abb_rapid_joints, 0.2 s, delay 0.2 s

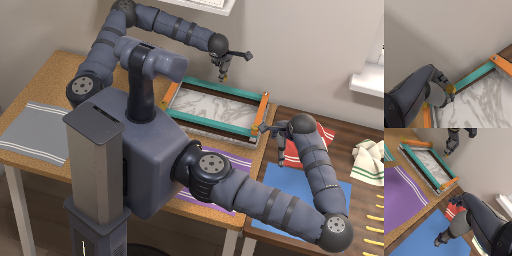R joints 92 83 -78 133 -87 63 -170, 405 -245 932, 0 0 -100, 74 67 0, 96, tips 15 -12 123, 21 106 124, 4 106 125, -13 107 122, -28 104 102. L joints 108 27 -106 98 68 -82 95, 596 107 912, 0 0 -100, -93 -37 0, 11, tips 15 -28 124, 15 -64 125, 7 -45 62, -10 -42 56, -22 -42 51. Torso joints 564. Base. Camera -755 -732 2144, 59 42 -69, 63 -77 8
T_ROB_R: MoveAbsJ [91.9,82.8,-78.1,133.0,-86.5,63.4,-169.8], vmax, fine, tool0;
T_ROB_R: g_MoveTo 96.0;
T_ROB_R: Set_thumb [15.0,-12.0,123.1];
T_ROB_R: Set_index [21.1,105.6,124.2];
T_ROB_R: Set_middle [4.0,106.3,125.3];
T_ROB_R: Set_ring [-12.5,106.7,121.6];
T_ROB_R: Set_little [-28.1,104.4,102.2];
T_ROB_L: MoveAbsJ [108.4,27.0,-106.4,98.3,67.9,-82.0,95.2], vmax, fine, tool0;
T_ROB_L: g_MoveTo 11.0;
T_ROB_L: Set_thumb [14.7,-28.5,123.9];
T_ROB_L: Set_index [15.1,-64.2,125.2];
T_ROB_L: Set_middle [6.7,-44.8,62.4];
T_ROB_L: Set_ring [-10.1,-42.4,55.9];
T_ROB_L: Set_little [-22.0,-42.0,51.0];
Set_torso [563.9];
Set_base [0.0,0.0,0.0];

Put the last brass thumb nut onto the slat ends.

T_ROB_R: MoveAbsJ [91.9,82.8,-78.1,133.0,-86.5,63.4,-169.9], vmax, fine, tool0;
T_ROB_L: MoveAbsJ [105.6,14.2,-105.0,81.8,69.5,-81.3,92.6], vmax, fine, tool0;
T_ROB_L: g_MoveTo 0.0;
T_ROB_L: Set_thumb [15.9,-41.7,120.1];
T_ROB_L: Set_index [16.8,-51.5,121.7];
T_ROB_L: Set_middle [6.7,-44.3,63.1];
T_ROB_L: Set_ring [-10.6,-42.0,56.4];
T_ROB_L: Set_little [-21.6,-42.0,50.9];
